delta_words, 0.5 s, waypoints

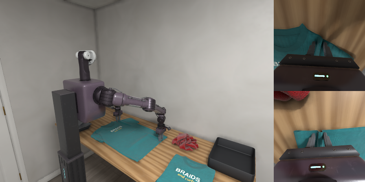R 221 764 1185, 0 100 0, -66 0 -75, 28. L -231 764 1588, 0 100 0, 66 0 75, 28. Base. Camera 779, 0 24 97, 100 0 0

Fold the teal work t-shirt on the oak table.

R down 3 tipaway 0 close 10 L left 1 down 3 near 1 tipaway 0 close 10 B500500500
